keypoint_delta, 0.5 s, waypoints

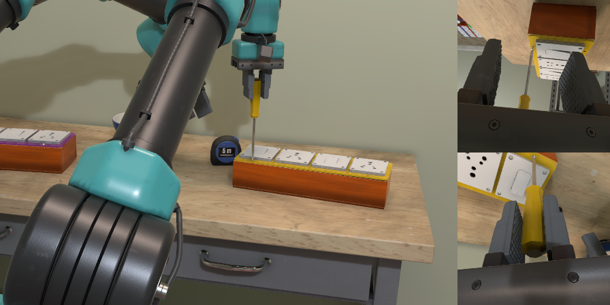R 66 292 1315, 0 100 0, -96 0 -28, 20. L -61 359 1385, 43 85 -31, 53 4 85, 57. Camera 506, 1 31 95, 100 -3 0

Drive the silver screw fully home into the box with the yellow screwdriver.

R498503501478500477522500522 L500500500
